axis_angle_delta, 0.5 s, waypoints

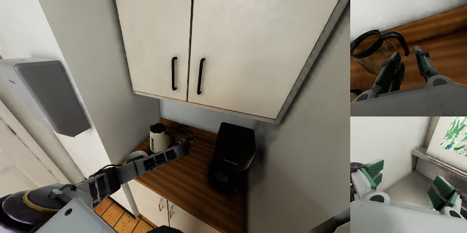R 452 -520 464, 72 60 -35, 58 -80 -17, 112. L 763 250 84, 88 7 -47, 7 -100 0, 34. Camera 105 40 724, 76 40 -52, 46 -89 0

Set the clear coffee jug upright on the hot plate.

right position: 0.1 0.0 0.0; rotation: -0.74 -0.66 0.12 0.1
left position: 6.7 0.8 -1.2
